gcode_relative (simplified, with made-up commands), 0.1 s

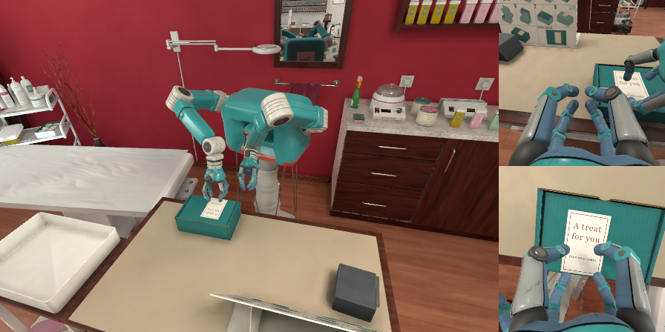R 496 33 127, 28 14 -95, -30 -93 -22, 53, tips 0 -32 123, 32 0 123, 0 34 123, -34 0 123. L 409 129 158, 82 35 -45, 57 -53 63, 18, tips 0 16 123, 15 0 123, 0 -16 123, -16 0 123. Base. Camera 1094 604 817, -69 -46 -56, -53 85 -4

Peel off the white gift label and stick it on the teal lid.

T1 G91 G1 X0.4 Y-1.6 Z2.0 A0.0 B0.0 C0.0 S55.0
T1 M100 (thumb) 0.0 -2.9 0.0
T1 M100 (index) 2.8 0.0 0.0
T1 M100 (middle) 0.0 2.8 0.1
T1 M100 (ring) -2.9 0.0 0.1
T2 G91 G1 X0.5 Y1.6 Z0.9 A0.0 B0.0 C0.0 S21.2
T2 M100 (thumb) 0.0 3.9 0.7
T2 M100 (index) 3.2 0.0 0.4
T2 M100 (middle) 0.0 -2.6 -0.3
T2 M100 (ring) -2.3 0.0 -0.1
